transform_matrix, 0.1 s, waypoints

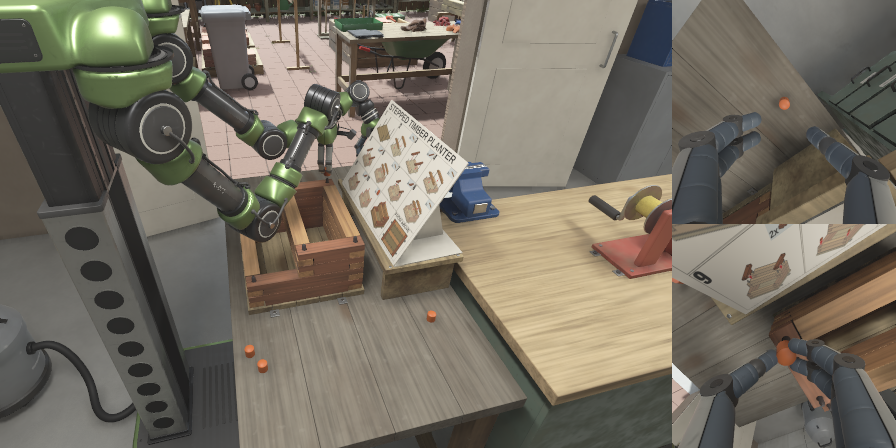R 484 154 1040, 0 -1 -100, -39 -92 1, 10, tips 0 -14 145, 12 13 146, -12 13 145. L 692 335 952, 0 -1 -100, 70 -71 1, 49, tips 0 34 145, 12 -33 146, -12 -33 146. Base. Camera 230 -921 1626, 21 78 -59, 97 -25 1
right matrix: 0.922 -0.387 -0.003 0.484 -0.387 -0.922 -0.011 0.154 0.002 0.011 -1.000 1.040; gripper: 0.010; thumb: 0.000 -0.014 0.145; index: 0.012 0.013 0.146; middle: -0.012 0.013 0.145
left matrix: 0.715 0.699 0.004 0.692 0.699 -0.715 -0.007 0.335 -0.002 0.008 -1.000 0.952; gripper: 0.049; thumb: 0.000 0.034 0.145; index: 0.012 -0.033 0.146; middle: -0.012 -0.033 0.146
base: 0.000 0.000 0.000

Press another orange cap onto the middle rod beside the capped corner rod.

right matrix: 0.922 -0.387 -0.006 0.485 -0.387 -0.922 -0.007 0.153 -0.003 0.008 -1.000 1.040; gripper: 0.000; thumb: 0.000 0.006 0.136; index: 0.012 -0.007 0.137; middle: -0.012 -0.003 0.138
left matrix: 0.726 0.686 0.045 0.695 0.687 -0.727 0.000 0.335 0.033 0.031 -0.999 0.907; gripper: 0.050; middle: -0.012 -0.032 0.146
base: 0.000 0.000 -0.001
